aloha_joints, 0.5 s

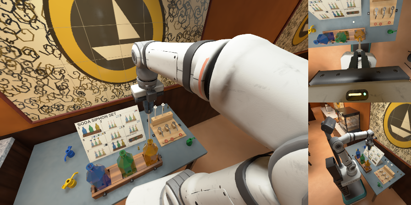R joints -11 -18 118 0 79 2, 342 52 1245, 1 0 -100, 15 -99 0, 9. Torso joints 538. Base. Camera 5 126 1578, 73 -21 -65, -28 -96 0
[-0.184, -0.307, 2.065, -0.002, 1.377, 0.030, 0.08, 0.538, 0.000, 0.000, 0.000]

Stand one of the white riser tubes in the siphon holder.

[-0.186, -0.305, 2.166, -0.002, 1.275, 0.032, 0.06, 0.538, 0.000, 0.000, 0.000]
